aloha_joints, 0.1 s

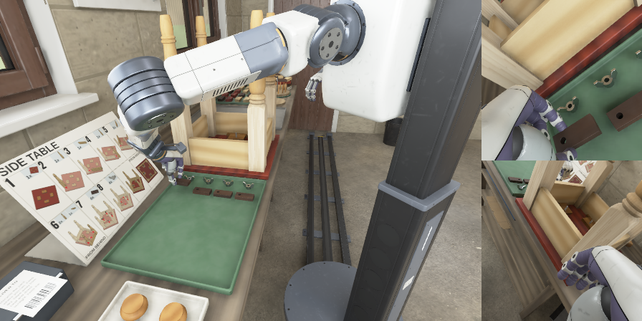R joints 30 49 -20 96 94 -91 -53, 477 -277 965, -12 7 -99, 17 98 5, 60, tips 15 9 124, 21 84 125, 4 85 126, -13 85 122, -28 87 109. L joints 14 79 -48 89 120 -34 -69, 428 452 810, 0 0 -100, -69 72 0, 11, tips 15 -29 123, 15 -65 125, 6 -43 67, -10 -39 59, -21 -39 54. Torso joints 755. Base. Camera -342 644 1284, 76 -45 -47, -52 -85 -3
[0.239, 1.386, -0.830, 1.555, 2.103, -0.586, -1.207, 0.11, 0.015, -0.029, 0.123, 0.015, -0.065, 0.125, 0.006, -0.043, 0.067, -0.010, -0.039, 0.059, -0.021, -0.039, 0.054, 0.522, 0.860, -0.356, 1.672, 1.634, -1.594, -0.925, 0.62, 0.015, 0.009, 0.124, 0.021, 0.084, 0.125, 0.004, 0.085, 0.126, -0.013, 0.085, 0.122, -0.028, 0.087, 0.109, 0.755, 0.000, 0.000, 0.000]

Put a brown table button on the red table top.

[0.240, 1.408, -0.823, 1.575, 2.108, -0.592, -1.194, 0.00, 0.016, -0.038, 0.121, 0.016, -0.056, 0.122, 0.006, -0.043, 0.064, -0.010, -0.040, 0.058, -0.021, -0.040, 0.052, 0.523, 0.859, -0.357, 1.672, 1.634, -1.594, -0.924, 0.63, 0.015, 0.009, 0.124, 0.021, 0.084, 0.125, 0.004, 0.084, 0.126, -0.013, 0.086, 0.122, -0.028, 0.087, 0.109, 0.755, 0.000, 0.000, 0.000]
